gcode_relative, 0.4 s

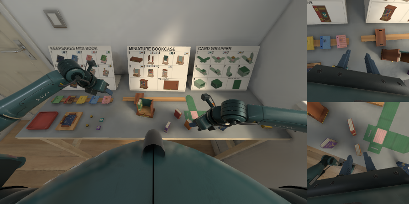R 355 -205 87, 31 20 -93, 52 -85 -1, 34. L 503 254 157, 43 -12 -89, -28 -96 -1, 44. Base. Head 0 50. Camera 106 0 541, 65 0 -76, 0 -100 0

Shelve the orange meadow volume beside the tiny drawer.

T1 G91 G1 X0.3 Y-1.0 Z-1.2 A-0.4 B-0.4 C0.3 S33.8
